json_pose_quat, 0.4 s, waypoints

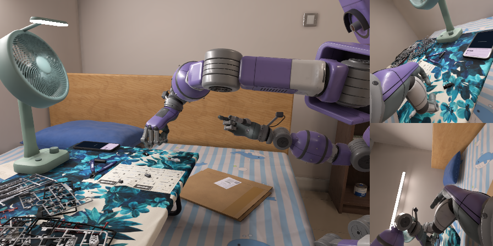R 541 221 330, 5 91 42, 98 4 -18, 26, tips 15 18 124, 16 75 125, 6 43 74, -10 41 66. L 567 496 254, 4 3 -100, 29 -96 -2, 13, tips 18 -27 107, 17 -67 108, 7 -43 74, -10 -40 66. Camera -267 903 563, 82 -51 -24, -53 -85 1
{"right": {"position": [0.541, 0.221, 0.330], "rotation": [0.639, -0.427, -0.330, -0.548], "gripper": 0.026, "thumb": [0.015, 0.018, 0.124], "index": [0.016, 0.075, 0.125], "middle": [0.006, 0.043, 0.074], "ring": [-0.010, 0.041, 0.066]}, "left": {"position": [0.567, 0.496, 0.254], "rotation": [0.013, -0.989, -0.147, -0.020], "gripper": 0.013, "thumb": [0.018, -0.027, 0.107], "index": [0.017, -0.067, 0.108], "middle": [0.007, -0.043, 0.074], "ring": [-0.010, -0.040, 0.066]}}

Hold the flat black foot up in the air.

{"right": {"position": [0.536, 0.265, 0.292], "rotation": [0.686, -0.387, -0.345, -0.511], "middle": [0.006, 0.044, 0.074], "ring": [-0.010, 0.041, 0.065]}, "left": {"position": [0.607, 0.515, 0.249], "rotation": [0.017, -0.997, -0.072, 0.001], "thumb": [0.017, -0.027, 0.107], "middle": [0.007, -0.044, 0.073]}}
